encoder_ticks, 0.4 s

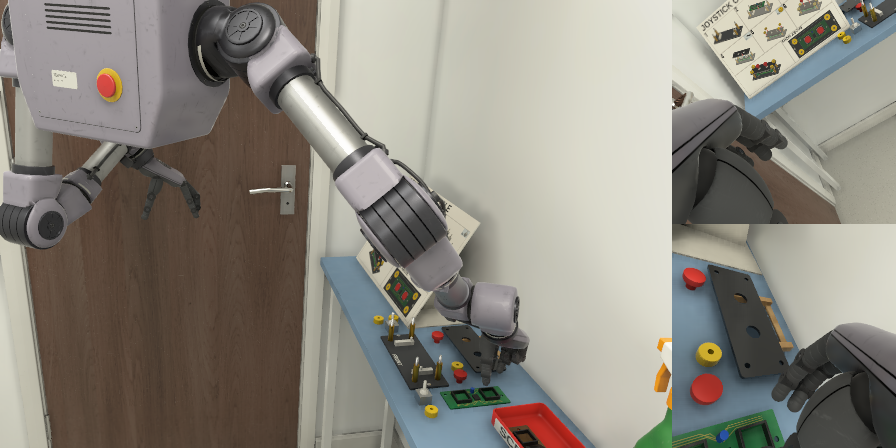R joints -34 52 84 48 -14 9, 285 -608 856, 2 -1 -100, 99 -15 2, 38, tips 15 20 125, 23 73 126, 5 73 125, -11 40 66, -27 38 59. L joints -17 -2 139 25 -94 -39, 320 189 1019, 0 0 -100, -70 72 0, 96, tips 15 12 123, 26 -105 124, 5 -106 125, -16 -106 122, -40 -102 103. Torso joints 615. Base. Camera -721 -684 1484, 87 37 -34, 41 -91 6
1659,2640,3005,2593,1886,2155,38,15,20,125,23,73,126,5,73,125,-11,40,66,-27,38,59,1851,2030,3632,2329,976,1609,96,15,12,123,26,-105,124,5,-106,125,-16,-106,122,-40,-102,103,615,0,0,2048

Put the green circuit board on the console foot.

1715,2711,2933,3207,1782,1440,37,14,20,124,23,73,126,5,74,125,-11,40,66,-27,38,58,1850,2031,3632,2330,976,1609,96,15,12,123,26,-105,124,5,-106,125,-16,-106,122,-40,-102,103,615,0,0,2048
